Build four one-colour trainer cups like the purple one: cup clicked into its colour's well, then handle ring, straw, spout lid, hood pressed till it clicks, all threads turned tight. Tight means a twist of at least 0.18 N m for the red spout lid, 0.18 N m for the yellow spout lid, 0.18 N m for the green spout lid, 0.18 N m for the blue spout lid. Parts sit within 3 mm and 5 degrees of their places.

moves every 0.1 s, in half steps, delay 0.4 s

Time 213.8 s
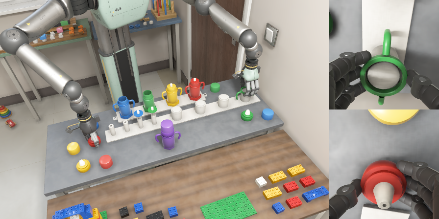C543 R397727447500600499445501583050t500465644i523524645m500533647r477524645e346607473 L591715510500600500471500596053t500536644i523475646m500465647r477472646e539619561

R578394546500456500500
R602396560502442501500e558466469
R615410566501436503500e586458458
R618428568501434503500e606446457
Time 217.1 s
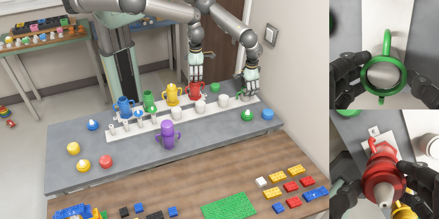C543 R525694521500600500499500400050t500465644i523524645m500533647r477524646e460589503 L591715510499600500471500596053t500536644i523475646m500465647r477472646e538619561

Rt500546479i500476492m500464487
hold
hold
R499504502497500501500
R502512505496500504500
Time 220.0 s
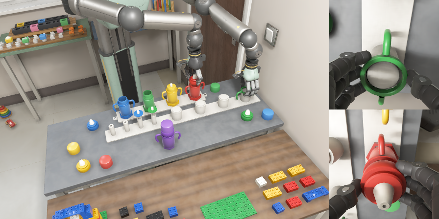C543 R524700521502600504471497596050t500465644i523523646m500533647r477524646e457603498 L591715510499600500471500596053t500536644i523475646m500465647r477472646e538619561

R502504501498610499500e504500509
R502504501498610499500e508506511
R502504501501610498500e509504509
R500504500501610498500e511498510
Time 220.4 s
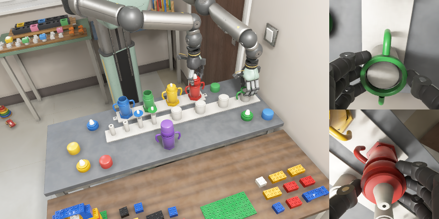C543 R524700521504600502551497586050t500465644i523523646m500533647r477524646e457604498 L591715510500600500471500596053t500536644i523475646m500465647r477472646e538619561

R500504500498610499500e511504514
R500504500498608499500e511506514
R500504500500588500500
R500504500500562500500
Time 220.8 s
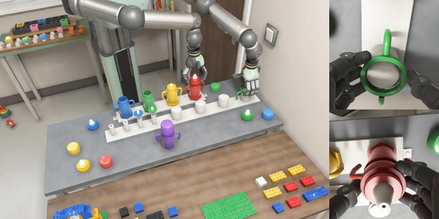C543 R525700521503600499598497520050t500464644i523523646m500532647r477524646e457603499 L591715511499600500471500596053t500536644i523475646m500465647r477472646e538619561

R500504500498536499500
hold
hold
Rt500536487i500483494m500472491r500481494
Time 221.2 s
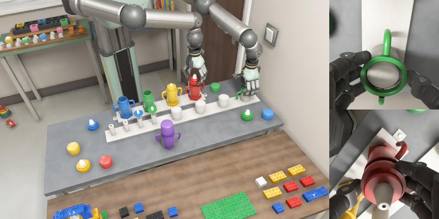C543 R525700521501600497585497448050t500464644i523523646m500532647r477524646e459604501 L591715511499600499471500596053t500536644i523475646m500465647r477472646e538619561

Rt500513498i500494499m500490499r500493499
Rt500499500i500500501m500500501r500501500
Ri500501500m500501500
Ri500501500m500501500r500501500
R497502501501494498500t500501500i500501500m500501500r500501500
R496498503503474499500t500499500i500503500m500503500r500503500
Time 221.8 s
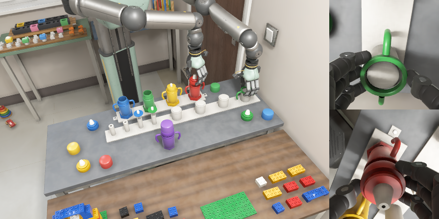C543 R525700521501600496576497435052t500463644i523523646m500532647r477524646e459605501 L591715511499600500471500596053t500536644i523475646m500465647r477472646e538619561

R495494502502448501500t500495500i500510500m500507499r500510500e500482500
R496494500502418501500t500490501i500517501m500509500r500519500
R496496500502396501500m500507500r500515501e504470502
R496498500502388501500t500495501i500510500r500509500
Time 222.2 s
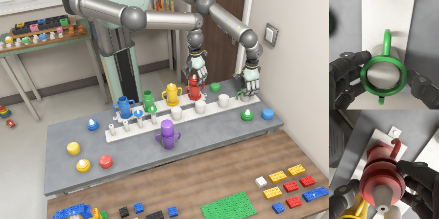C543 R525701521501600497579497438056t500461644i523525646m500534647r477526646e459605501 L591715510499600500471500596053t500536644i523475646m500465647r477472646e538619561

R496496500502386501500t500499500r500502500
R496496500500386500500t500502500e507462513
R496498500500388500500t500503500
R497498501500388500500t500503500
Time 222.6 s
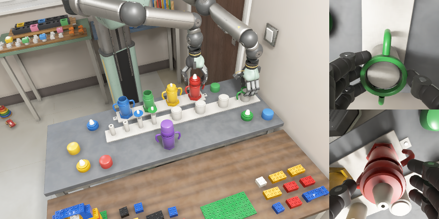C543 R525700521502600499600498499072t500453645i523540647m500542647r477542647e459600500 L591715510499600500471500596053t500536644i523475646m500465647r477472646e538619561

R497498501500392500500
R498498499499394497500e504490509
R497498501501392498500e500500500
R496498500500392500500e502508501
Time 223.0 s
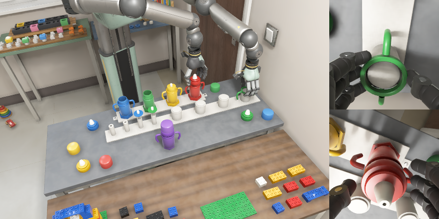C543 R525700521502600500565498576072t500454645i523543646m500543647r477543647e460592502 L591715510499600500471500596053t500536644i523475646m500465647r477472646e538619561

R496498498498392499500e502508501 Lt500454480r500529488
R497498501498392499500e502508501
R497498501500392500500e505508507
R497500501500392500500e505508507
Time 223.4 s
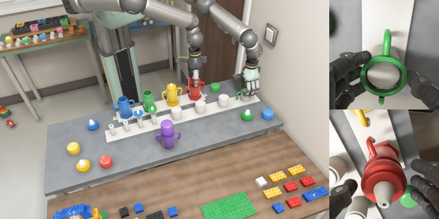C543 R525700521502600502488499599070t500455645i523543646m500543647r477543647e460588504 L591715510499600500471500596053t500536644i523475646m500465647r477472646e538619561

R497498501498390499500e502506501
R497498501498390499500e503504504
R496498500500390500500e502508501
R497498501500388500500e502508501
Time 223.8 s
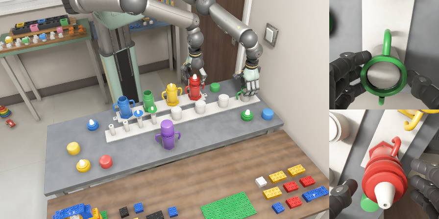C543 R525700521501600502419499559070t500455645i523543646m500543647r477543647e460589504 L591715510499600500471500596053t500536644i523475646m500465647r477472646e538619560

R497498501500386500500e502510501
R496498503498386499500e502508501
R497498501498386499500e502504501
R496500500500384500500e503502504
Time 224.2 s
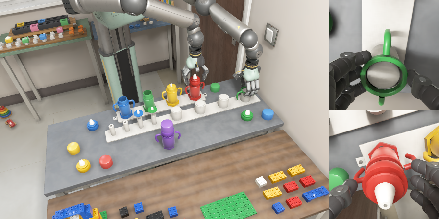C543 R525700521500600501402500479070t500455645i523543646m500543647r477543647e461590504 L591715510499600500471500596053t500536644i523475646m500465647r477472646e538619560

R496500500500386500500e503504504
R497498501498400499500
R497498501500422500500
R497498501500452500500
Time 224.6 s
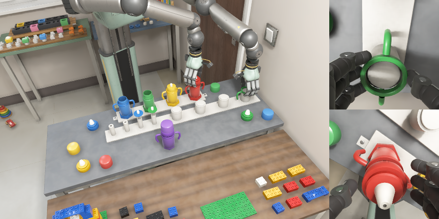C543 R525700521500600500454500411070t500455645i523543646m500543647r477543647e461591505 L591715510499600500471500596053t500536644i523475646m500465647r477472646e538619560

R497496501500480500500
R496498500
hold
hold
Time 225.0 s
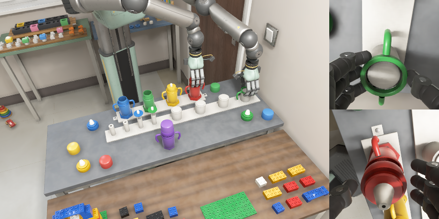C543 R525700521500600500520500402070t500455645i523543646m500543647r477543647e462589506 L591715510499600500471500596053t500536644i523475646m500465647r477472646e538619560

R496498503t500504500i500496500m500497500r500497500
Rt500507500i500493500m500493500r500493500
R496498503t500510500i500490500m500490500r500490500
R496498503501504498500t500503500i500499500m500499500r500498500
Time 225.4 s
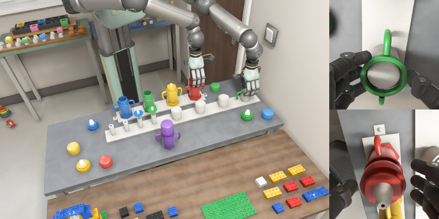C543 R525700521500600500524500403070t500455645i523543646m500543647r477543647e462588507 L591715510499600500471500596053t500536644i523475646m500465647r477472646e538619560

R497498501501526498500t500513498i500493499m500494499r500494499
R496498500500554500500t500529491i500485497m500485497r500486497
R496500500500582500500t500545480i500474494m500473493r500475494
R496498498500602500500t500544478i500477494m500470492r500477494
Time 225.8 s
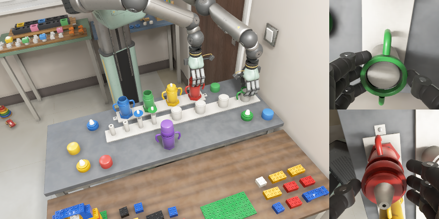C543 R525700521500600500524500403057t500462645i523536646m500537647r477536647e462588507 L591715510499600500471500596053t500536644i523475646m500465647r477472646e538619560

R495498497500612500500t500542480m500468492r500478495
R495498497502612501500t500538484i500483496m500470493r500481496
R494498499502612501500t500534487i500486497m500473494r500484497
R493498501501612498500t500531489i500488498m500475495r500486497
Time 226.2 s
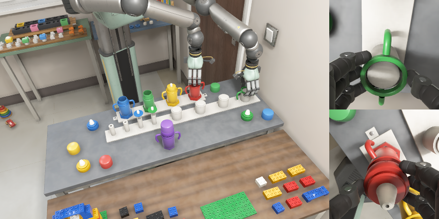C543 R525700522500600500476500403051t500468644i523527645m500537647r477529645e461591505 L591715511499600499471500596053t500536644i523475646m500465647r477472646e538619560

R493498501501612498500t500528491i500489498m500477495r500488497
R494498504503610499500t500526492i500491498m500478496r500489498e498520495
R494498504503612499500t500525493i500492498m500480496r500491498e497506496
R494498504501612498500t500523494i500493499m500481497e500508496
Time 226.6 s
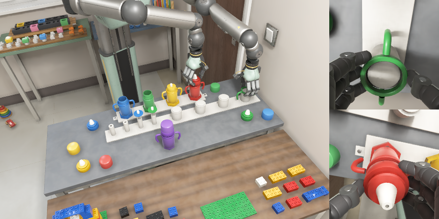C543 R525701521500600500411500455051t500468644i523527645m500536647r477529646e460599502 L591715510499600500471500596053t500536644i523475646m500465647r477472646e538619560

R495498506500612500500t500522494i500494499m500482497r500493499e496508500
R495498506503610499500t500521495i500495499m500483497e499504497
R497500505503612499500r500494499e500504500
R497500505500612500500t500520495i500496499m500484497e500504504
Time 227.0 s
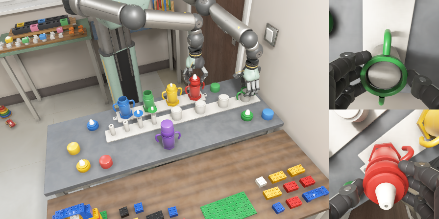C543 R525701521501600501407500538051t500467644i523527646m500536647r477529646e458603500 L591715510499600500471500596053t500536644i523475646m500465647r477472646e538619560

R497500505500610500500e500500504
R499500506501610498500t500519495e504506502
R499500506501612498500e499504502
R499498506501612498500t500520495e504496504
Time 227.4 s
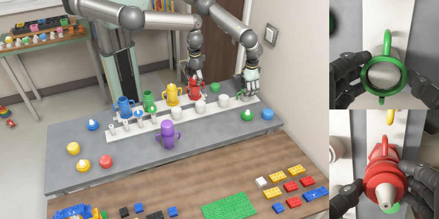C543 R524701521502600501468499595051t500467645i523527646m500536647r477529646e457604499 L591715510499600500471500596053t500536644i523475646m500465647r477472646e538619560

R500500504502610501500e504496509
R502500505503612499500e508504506
R500498504501612498500e503502504
R501498503501612498500e506500505
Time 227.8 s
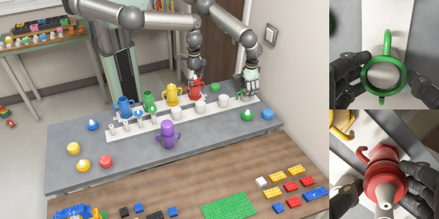C543 R524701521502600500550499587052t500466645i523527646m500536647r477529646e457604499 L591715510499600500471500596053t500536644i523475646m500465647r477472646e538619560

R501500503500612500500e508502511
R501500503500608500500e508500511
R502500501501590498500
R500498500501564498500
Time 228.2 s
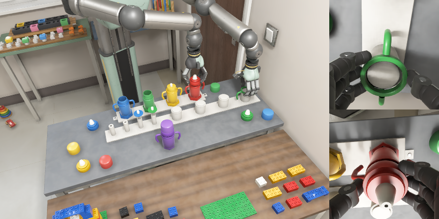C543 R524701521502600500598498519052t500466645i523527646m500536647r477529646e458603499 L591715510499600500471500596053t500536644i523475646m500465647r477472646e538619560

R500498500500534500500
hold
hold
Rt500515496i500497499m500488498r500495499
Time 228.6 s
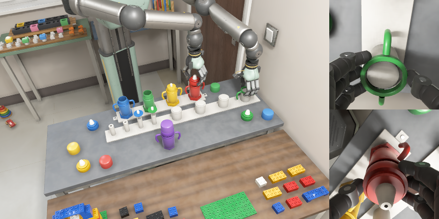C543 R524701522501600499586499449052t500466645i523527646m500536647r477529646e458604500 L591715511499600499471500596053t500536644i523475646m500465647r477472646e538619560

Rt500505499i500499500m500496500r500498500
Rt500499500i500501500m500501500r500501500
R500498500501494498500
R498500499501472498500i500501500m500501500r500502500
R498500499500446500500t500501500i500502500m500501500
R496498498500420500500t500498500i500504500m500503500r500503500e508474506
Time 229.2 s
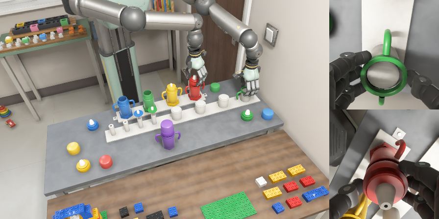C543 R524701521501600499580499441052t500466645i523527646m500536647r477529646e458605500 L591715510499600500471500596053t500536644i523475646m500465647r477472646e538619560

R498496499500400500500t500494500i500509500m500507500r500509500
R499496497500390500500t500490500i500513501m500509500r500512501
R496498498500388500500t500490500i500511501m500506500e508468511
R496498500500390500500t500496500m500502500r500506500
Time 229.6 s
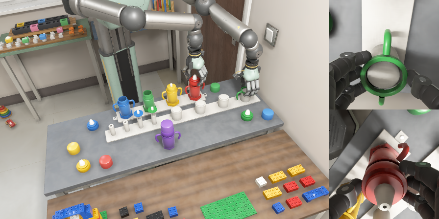C543 R524701521501600500591499459056t500463645i523528646m500537647r477530646e458604500 L591715510499600500471500596053t500536644i523475646m500465647r477472646e538619560

R496498500498388499500i500503500m500499500
R496498500500388500500t500502500m500498500e504484506
R496496500500390500500i500501500e504496506
R497498501500388500500e502504501
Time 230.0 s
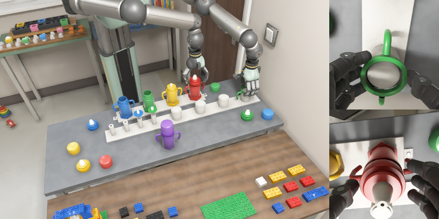C543 R525701521501600500593499537072t500455645i523540646m500545647r477541647e460597502 L591715510499600500471500596053t500536644i523475646m500465647r477472646e538619560

R497500501500392500500e502508501
R497500501500410500500e500516496
R497496501498438499500e499516497
R496498500500466500500
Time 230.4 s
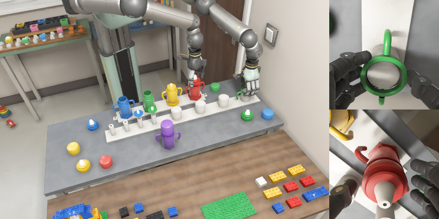C543 R525701521501600501533499594071t500455645i523542647m500544647r477543647e460592503 L591715510499600500471500596053t500536644i523475646m500465647r477472646e538619560

hold
hold
hold
Rt500503500i500496500m500497500r500496500
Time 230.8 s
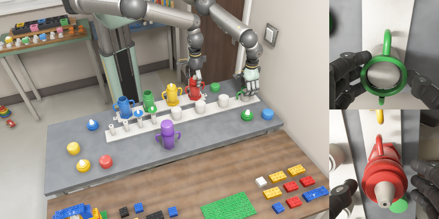C543 R525701521501600500468500595070t500455645i523542647m500543647r477543647e460594503 L591715510499600500471500596053t500536644i523475646m500465647r477472646e538619560

R496498500t500507500i500493500m500493500r500493500
Rt500510500i500490500m500490500r500490500
R496498500498506499500t500511500i500495500m500490500r500494500
R497498501498528499500t500505500i500495500m500495500r500495500
R497498501501554498500t500501500i500499500m500499500r500499500
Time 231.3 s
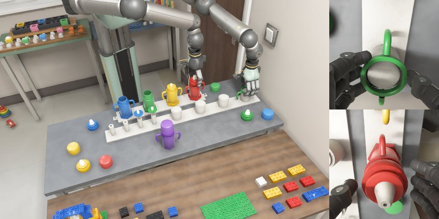C543 R525701521501600501463499593070t500456645i523542647m500543647r477543647e460594502 L591715510499600500471500596053t500536644i523475646m500465647r477472646e538619560

R497500501501582498500t500518495i500490498m500489497r500491498
R496500500500606500500t500536486i500481495m500479494r500481495
R496500503500616500500t500548476i500475493m500471492r500475493e496534498
R497498505499616497500t500542480i500480494r500482495
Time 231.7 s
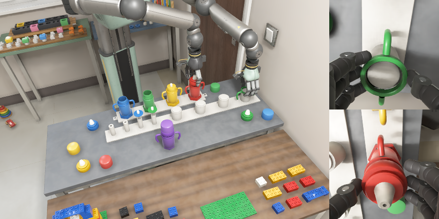C543 R524701521501600500472500596054t500464645i523534647m500536647r477534647e460595502 L591715510499600500471500596053t500536644i523475646m500465647r477472646e538620560

R497498505499612497500t500539483i500481495r500484496
R498498504500610500500t500534487i500484496m500474494r500487497e501516507
R500498504500610500500t500529490i500487497m500477495r500490498e505502512
R501498503498610499500t500526492i500489498m500479496r500491498e504498511
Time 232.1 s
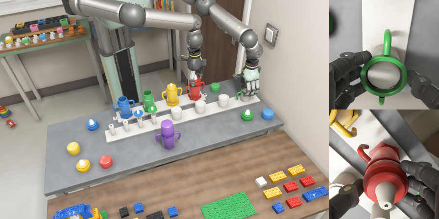C543 R524701521501600500545499589051t500467644i523528646m500536646r477527645e458602500 L591715510499600500471500596053t500536644i523475646m500465647r477472646e538619560

R501496503499612497500t500525493m500480496r500492499e507496508
R502496501501612498500t500525493i500490498e504504506
R500496500500596500500t500524493r500493498e504502509
R500496500498572499500i500491498m500481496r500493498
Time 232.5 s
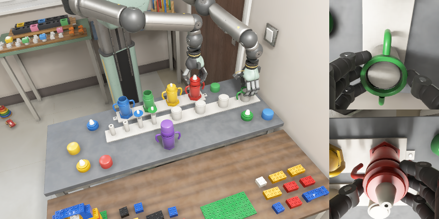C543 R524702521501600499597499525051t500467644i523528646m500536646r477527645e458605500 L591715510499600499471500596053t500536644i523475646m500465647r477472646e538619560

R500496500498542499500t500523494m500482497e505500507
Ri500492499
Rt500524493i500494499m500481497r500490498
hold
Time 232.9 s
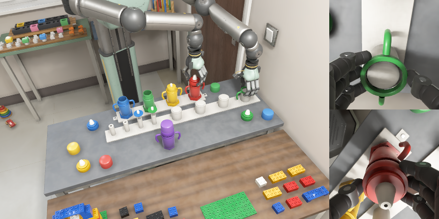C543 R524702521500600498585499448052t500466644i523528646m500536647r477527646e459606501 L591715510499600500471500596053t500536644i523475646m500465647r477472646e538619560

Rt500520495i500495499m500484497r500491498
Rt500509498i500498499m500493499r500496499
Rt500499500i500501500m500501500r500501500
hold
Ri500501500m500501500r500501500
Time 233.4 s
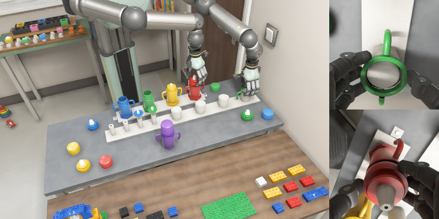C543 R524702522500600498575499434052t500466644i523526646m500536647r477529646e459606501 L591715511499600500471500596053t500536644i523475646m500465647r477472646e538619560

Rt500501500i500501500m500501500r500501500
Rt500499500i500502500m500502500r500503500 Lt500454481i500523491m500535488r500529489
R496490498t500495500i500508500m500506500r500508500
R494480495t500491500i500515501m500509500r500511501
R478458482501502498500t500486500i500516501m500511500r500513501e485460472
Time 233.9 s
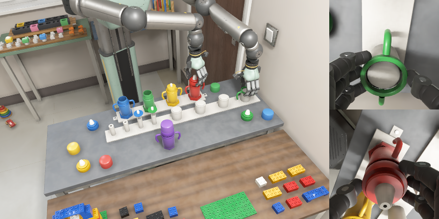C543 R524701521500600498574499433056t500463645i523528646m500537647r477530646e459605501 L591715510499600500471500596053t500536644i523475646m500465647r477472646e538619560

R459440466501504498500t500487499i500515500m500511499r500513500e466436452
R434440440500506500500t500489500i500513500m500511500r500512500e445432437
R412456420502508501500t500494500m500507500e424454424
R402476411502508501500m500503500r500505500e407478418
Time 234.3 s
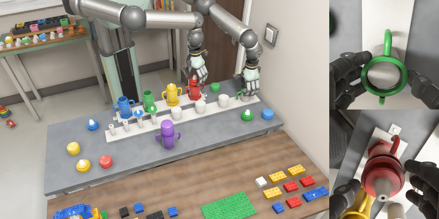C543 R524698520500600498574499433068t500458645i523538647m500544647r477539647e458604500 L591715510499600500471500596053t500536644i523476645m500466646r477473646e538619560

R401492408502508501500m500499500e406490428
R400500405502508501500m500498500e403492438
R400498405502508501500
R397498406500510500500
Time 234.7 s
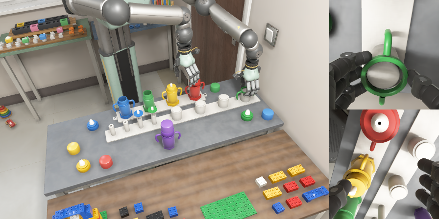C543 R509687506501600498570498429091t500446645i523552647m500555647r477551647e446591486 L591715510499600500471500596053t500537644i523476645m500466646r477473646e538620560

R401498408500510500500
R401500408502508501500e403496474
R402500406501508503500
R402498406499510502500
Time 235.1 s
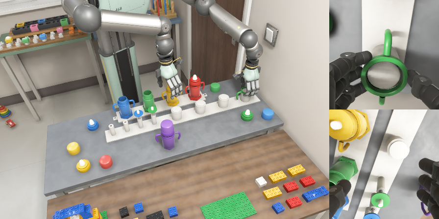C543 R487687484501600499566499425090t500446645i523553647m500554647r477553647e423589471 L591715510499600500471500596053t500537644i523476645m500466646r477473646e538620560

R404498410500510500500
R400502405500508500500e419500497
R402506409500508500500e432498502
R405522408500508500500
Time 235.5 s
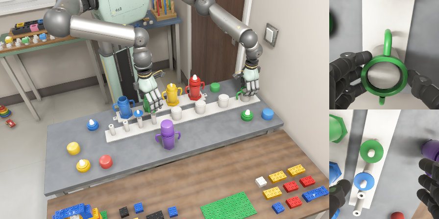C543 R465687463500600499561499420090t500446645i523553647m500554647r477553647e399588464 L591715510500600500471500596053t500537644i523476645m500466646r477473646e538620560

R403546407500508500500
R404572410500510500500
R407592413499510502500
R422592428497506501500
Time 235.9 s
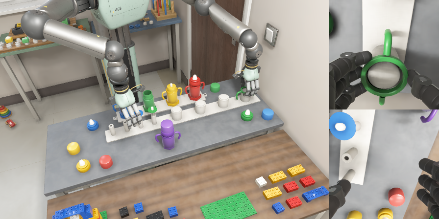C543 R444689442501600500555499416090t500446645i523553647m500554647r477553647e380588464 L591715510500600500471500596053t500537644i523476645m500466646r477473646e538619560

R444582447498504499500
R470558471
R490530493
R499512502
